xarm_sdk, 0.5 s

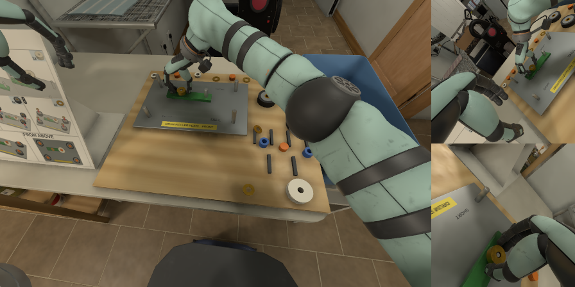R 604 178 57, 0 0 -100, 1 100 0, 31, tips 13 17 105, 17 61 105, 3 61 105. L 418 299 243, 0 0 -100, -98 17 0, 42, tips 12 -12 104, 17 -66 105, 3 -67 105. Base. Head 7 42. Camera 224 13 392, 51 9 -85, 12 -99 -4
right.set_servo_cartesian([604.3, 177.7, 56.8, 179.9, 0.0, 179.6])
right.set_gripper_position(331)
right.move_thumb(12.8, 17.3, 104.6)
right.move_index(17.4, 61.1, 105.1)
right.move_middle(2.9, 61.3, 105.0)
left.set_servo_cartesian([418.3, 298.7, 243.0, 179.9, 0.0, -100.1])
left.set_gripper_position(445)
left.move_thumb(12.2, -11.8, 104.3)
left.move_index(17.4, -66.3, 105.3)
left.move_middle(3.1, -66.8, 105.4)
base.move(0.0, 0.0, 0.0)
head.move(7.3, 41.8)

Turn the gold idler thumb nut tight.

right.set_servo_cartesian([604.3, 177.5, 57.0, 180.0, 0.0, 179.5])
right.set_gripper_position(231)
right.move_thumb(12.5, 19.3, 104.8)
right.move_index(17.4, 56.0, 105.2)
right.move_middle(3.7, 52.1, 105.1)
left.set_servo_cartesian([418.2, 298.4, 243.1, 179.9, 0.0, -100.1])
left.set_gripper_position(447)
left.move_thumb(12.3, -11.6, 104.3)
left.move_index(17.3, -65.6, 105.2)
base.move(0.1, 0.0, 0.0)
